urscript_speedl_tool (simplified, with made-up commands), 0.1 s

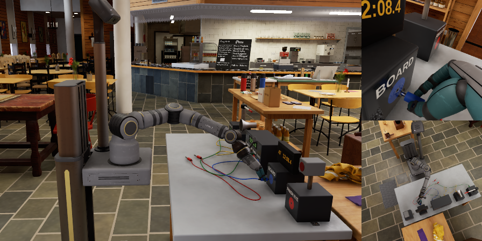R 358 537 1232, 52 85 8, 13 1 -99, 2, tips 13 30 104, 13 51 106, 5 38 53. Base. Camera 588, 0 23 97, 100 -2 0

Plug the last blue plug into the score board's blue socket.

speedl(in_tool([0.021, 0.002, 0.013, 0.02, 0.08, -0.08]), a=5)
rq_move(255)
set_thumb([0.000, 0.000, 0.000])
set_index([0.000, 0.000, 0.000])
set_middle([0.000, 0.000, 0.000])
set_base([0.000, 0.000, 0.00])
